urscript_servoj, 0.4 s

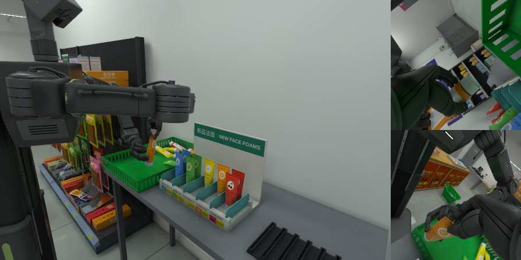R joints 87 19 -96 93 133 -69 -76, 372 56 257, -16 8 -98, -74 65 17, 3, tips 13 30 105, 20 45 106, 5 45 105, -9 34 55, -18 33 50. L joints 67 62 -122 122 -137 -27 99, 355 68 165, 74 -65 -16, 66 75 0, 33, tips 13 -16 104, 20 -61 105, 5 -62 105, -8 -35 47, -18 -35 42. Torso joints 828. Base. Camera 253 -796 535, 32 90 -28, 94 -33 1
servoj([1.5180, 0.3347, -1.6699, 1.6216, 2.3200, -1.2001, -1.3227]) # right
rq_move(246) # right
set_thumb([0.013, 0.030, 0.105]) # right
set_index([0.020, 0.045, 0.106]) # right
set_middle([0.005, 0.045, 0.105]) # right
set_ring([-0.009, 0.034, 0.055]) # right
set_little([-0.018, 0.033, 0.050]) # right
servoj([1.1747, 1.0865, -2.1326, 2.1248, -2.3988, -0.4750, 1.7293]) # left
rq_move(150) # left
set_thumb([0.013, -0.016, 0.104]) # left
set_index([0.020, -0.061, 0.105]) # left
set_middle([0.005, -0.062, 0.105]) # left
set_ring([-0.008, -0.035, 0.047]) # left
set_little([-0.018, -0.035, 0.042]) # left
set_torso([0.828])
set_base([0.000, 0.000, 0.0000])

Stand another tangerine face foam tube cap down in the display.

rq_move(255) # right
set_thumb([0.015, 0.046, 0.099]) # right
set_index([0.019, 0.038, 0.102]) # right
set_middle([0.004, 0.039, 0.102]) # right
set_ring([-0.009, 0.034, 0.052]) # right
set_little([-0.017, 0.034, 0.047]) # right
servoj([1.1754, 1.0911, -2.1350, 2.1280, -2.4015, -0.4769, 1.7288]) # left
rq_move(191) # left
set_thumb([0.013, -0.016, 0.105]) # left
set_little([-0.018, -0.036, 0.042]) # left
set_base([0.000, 0.000, -0.0003])
